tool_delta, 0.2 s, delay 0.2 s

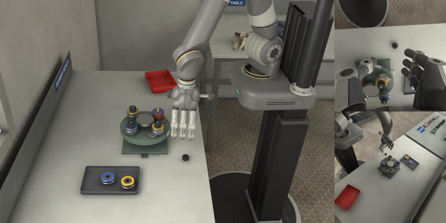R 75 813 1081, -2 100 -5, -10 -5 -99, 70, tips 0 -49 175, 30 45 178, 0 45 178, -30 45 178. Camera 949, 1 57 82, 100 -2 0

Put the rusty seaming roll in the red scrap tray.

R452449473499504438501t500500500i500500500m500500500r500500500
